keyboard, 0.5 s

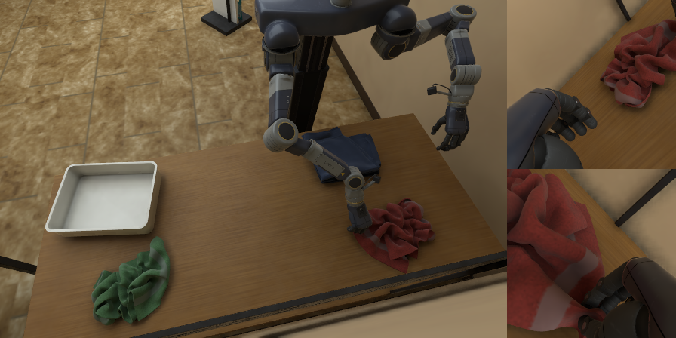R 394 1041 350, 0 100 0, 40 0 -92, 0, tips 17 44 122, 22 59 127, 4 53 125, -13 49 122, -28 51 110. L 687 837 613, 0 100 0, -2 0 100, 57, tips 15 -11 125, 21 -83 126, 4 -83 125, -13 -84 122, -28 -85 109. Base. Camera 1079, -1 86 50, 100 1 0

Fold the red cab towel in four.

R> a67 r13 w9 q9 thumb 0 -1 1 index 1 1 1
